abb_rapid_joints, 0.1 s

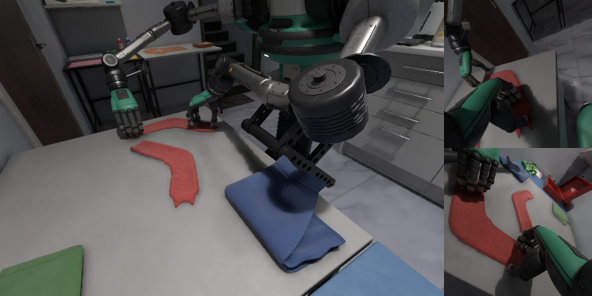R joints 89 43 -105 70 132 -59 -85, 542 -181 159, 0 1 -100, -5 100 1, 42, tips 15 18 124, 21 75 125, 4 75 125, -12 75 122, -28 77 109. L joints 66 28 -93 123 29 -65 51, 320 -91 160, 1 -1 -100, -61 79 -1, 40, tips 15 -19 124, 21 -74 125, 4 -74 125, -13 -74 122, -28 -76 109. Torso joints 245. Base. Camera 540 515 487, -34 -75 -57, -89 45 -5
T_ROB_R: MoveAbsJ [89.3,43.2,-104.8,69.7,132.3,-58.9,-84.7], vmax, fine, tool0;
T_ROB_R: g_MoveTo 41.8;
T_ROB_R: Set_thumb [15.2,17.8,124.4];
T_ROB_R: Set_index [20.8,74.7,124.9];
T_ROB_R: Set_middle [4.0,74.5,124.9];
T_ROB_R: Set_ring [-12.4,74.8,121.9];
T_ROB_R: Set_little [-27.8,76.6,109.2];
T_ROB_L: MoveAbsJ [66.3,27.6,-93.4,123.4,29.3,-64.7,50.6], vmax, fine, tool0;
T_ROB_L: g_MoveTo 39.9;
T_ROB_L: Set_thumb [14.6,-19.3,124.3];
T_ROB_L: Set_index [20.9,-74.2,125.3];
T_ROB_L: Set_middle [3.8,-74.2,124.8];
T_ROB_L: Set_ring [-12.6,-73.7,121.9];
T_ROB_L: Set_little [-27.7,-75.5,109.0];
Set_torso [245.1];
Set_base [0.0,0.0,0.0];

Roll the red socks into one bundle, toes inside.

T_ROB_R: MoveAbsJ [89.0,42.7,-104.9,69.0,132.3,-59.0,-85.0], vmax, fine, tool0;
T_ROB_R: g_MoveTo 33.8;
T_ROB_R: Set_thumb [15.2,22.0,124.3];
T_ROB_R: Set_index [20.8,71.4,124.9];
T_ROB_R: Set_middle [4.0,70.5,124.9];
T_ROB_R: Set_ring [-12.4,68.9,121.9];
T_ROB_R: Set_little [-27.8,71.6,109.2];
T_ROB_L: MoveAbsJ [66.1,27.0,-93.5,122.1,29.3,-64.1,50.3], vmax, fine, tool0;
T_ROB_L: g_MoveTo 20.9;
T_ROB_L: Set_thumb [14.7,-23.4,124.3];
T_ROB_L: Set_index [20.9,-69.5,125.3];
T_ROB_L: Set_middle [3.8,-70.2,124.8];
T_ROB_L: Set_ring [-12.6,-67.8,121.9];
T_ROB_L: Set_little [-27.7,-69.5,109.0];
